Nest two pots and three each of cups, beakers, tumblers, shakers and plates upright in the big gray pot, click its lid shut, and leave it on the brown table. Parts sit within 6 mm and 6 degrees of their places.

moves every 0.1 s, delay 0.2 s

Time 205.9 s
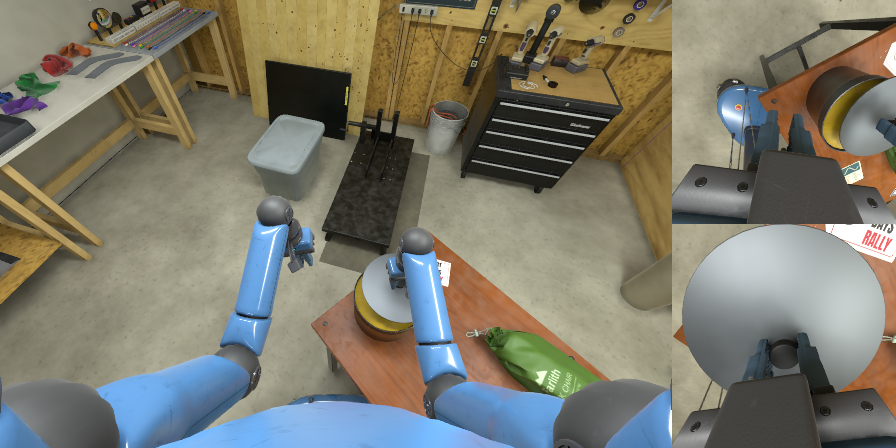C554 R541697337501600501599499514031e550649258 L476677347521598501597479507015e449646272 E500554

R495502497
R499500499
hold
hold
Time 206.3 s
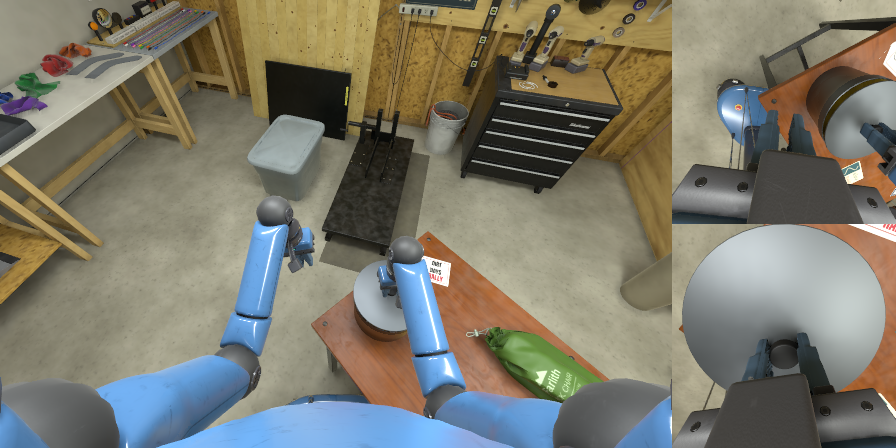C554 R538699335500600500599500514031e550650256 L476677347521598501597479507015e449646272 E500554

hold
hold
hold
R500499499
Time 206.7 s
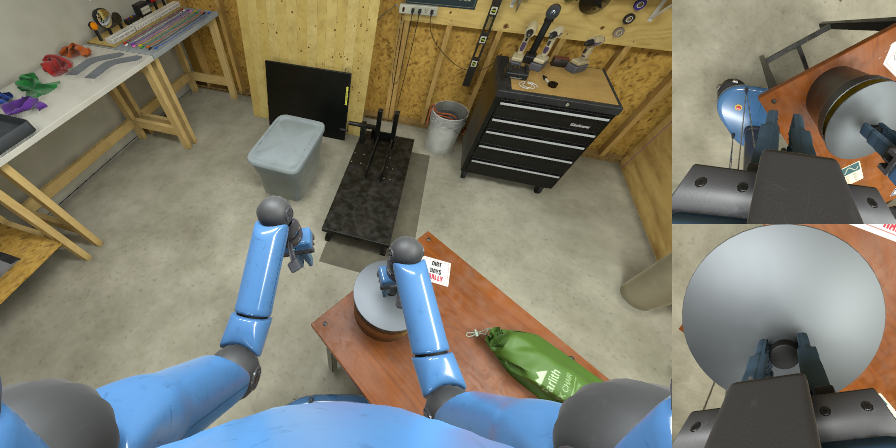C554 R538699335500600500599500514031e550650256 L476677347521598501597479507015e449646272 E500554

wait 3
R500504500
R500509500
R500511501
R500510500
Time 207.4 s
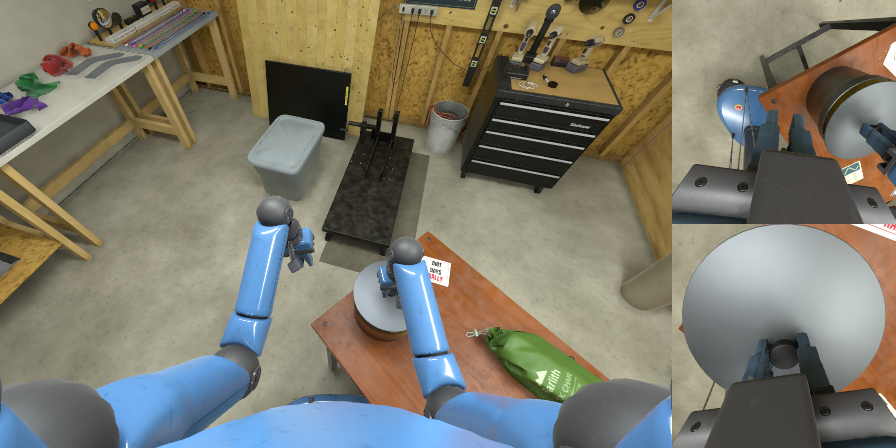C554 R538700334500600500599500514031e550650256 L476677347521598501597479507015e449646272 E500554

R500508500
R500508499
R500510499500500500500
R500512499
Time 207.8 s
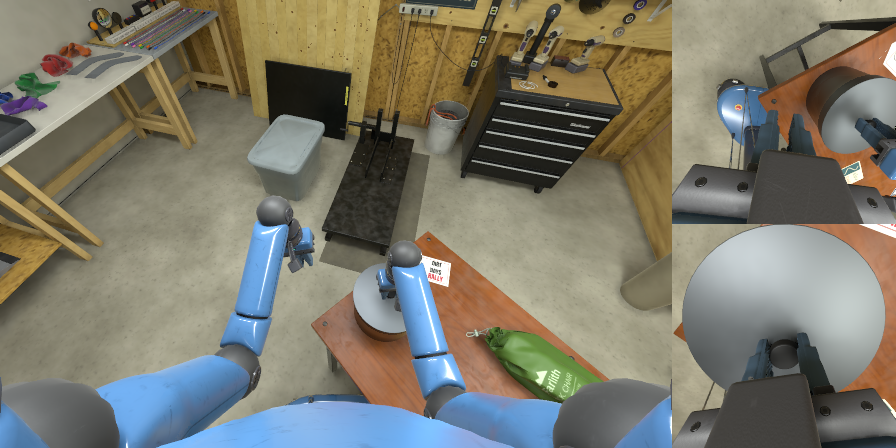C554 R538704335500600500599500514031e550650255 L476677347521598501597479507015e449646272 E500554

hold
hold
R500508498
R500505498499500500521
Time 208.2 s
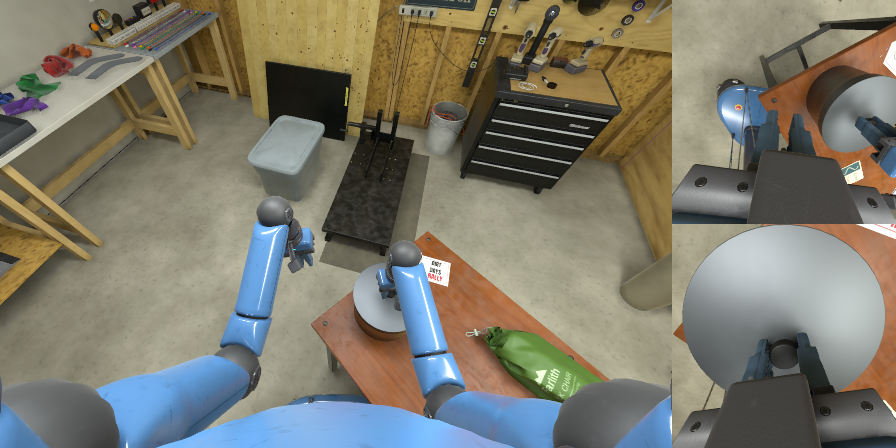C554 R538704336500600501599500514031e550650257 L476677347521598501597479507015e450646273 E500554

R500503498
R500502498
hold
hold
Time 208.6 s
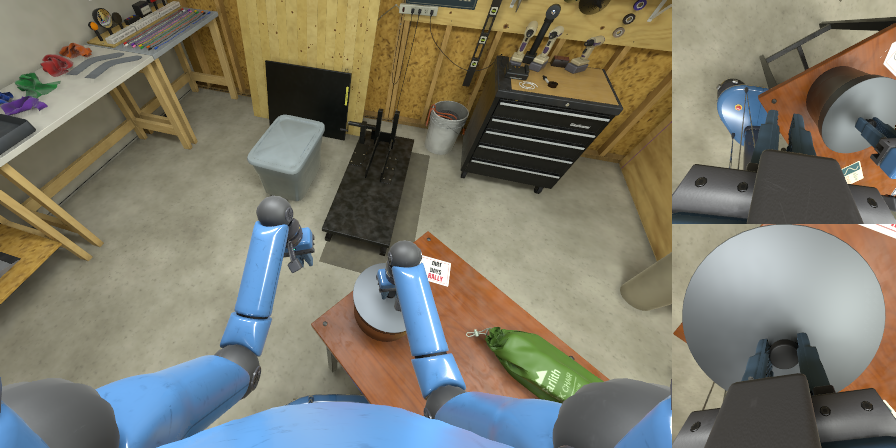C554 R538704335500600501599500514033e550650256 L476677347521598501597479507015e449646272 E500554

R499502499500500500500
hold
hold
hold
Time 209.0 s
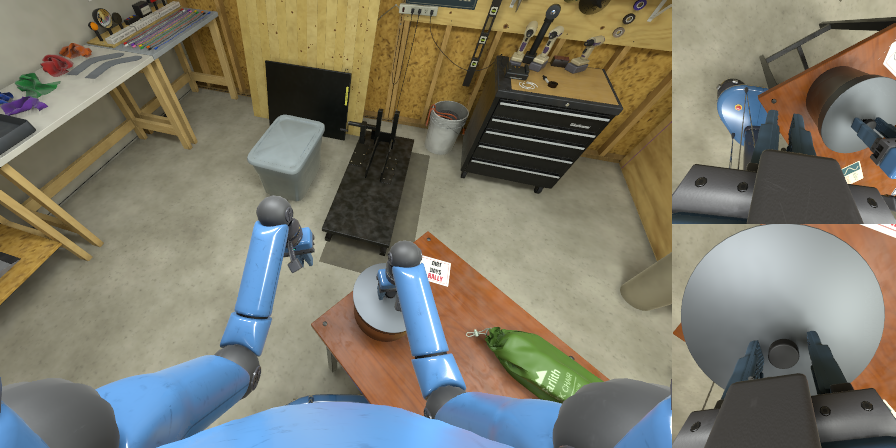C554 R538704335500600500599500514051e550650256 L476676347521598501597479507015e449646272 E500554

R500495499 L500500500500500500540
R500487499 L500500500500500500540
R500476500 L500500500500500500540
R501471499500500500518 L500499500500500500540
